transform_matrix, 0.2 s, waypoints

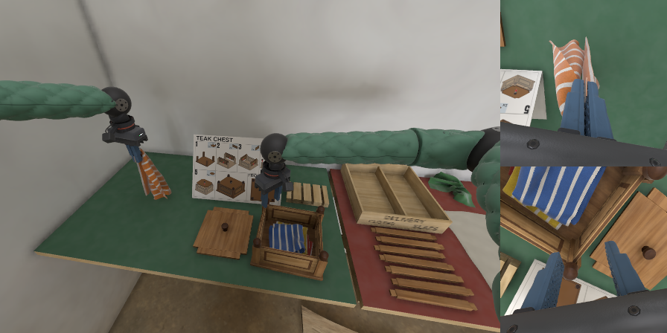R 645 -146 202, 0 0 -100, -49 87 0, 46. L 824 316 293, 1 0 -100, 41 91 0, 2. Camera 152 -10 727, 79 -10 -60, -13 -99 0
right matrix: -0.874 -0.487 0.004 0.645 -0.487 0.874 0.003 -0.146 -0.005 0.000 -1.000 0.202; gripper: 0.046
left matrix: -0.912 0.410 0.005 0.824 0.410 0.912 -0.003 0.316 -0.006 -0.001 -1.000 0.293; gripper: 0.002

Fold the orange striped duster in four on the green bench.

right matrix: -0.873 -0.487 0.004 0.645 -0.487 0.873 0.003 -0.146 -0.005 0.001 -1.000 0.202
left matrix: -0.912 0.410 0.002 0.808 0.410 0.912 -0.002 0.317 -0.003 -0.001 -1.000 0.317
